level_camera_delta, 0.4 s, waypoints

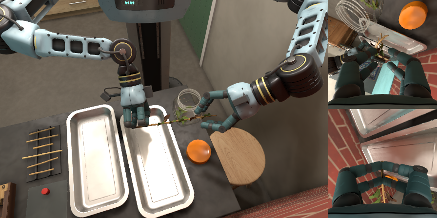R -67 536 253, 17 73 -67, 7 66 74, 0, tips 19 -6 108, 19 6 108, -19 6 108, -19 -6 108. L 107 463 257, -74 67 -5, 38 36 -85, 23, tips 19 19 131, 19 -20 131, -19 -19 131, -19 19 131. Base. Camera 635, 0 86 52, 100 0 0

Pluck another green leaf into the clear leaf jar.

R500500500500500500500t500513489i500481477m500481480r500519479 L500500500500500500487t500492500i500507500m500507500r500493500
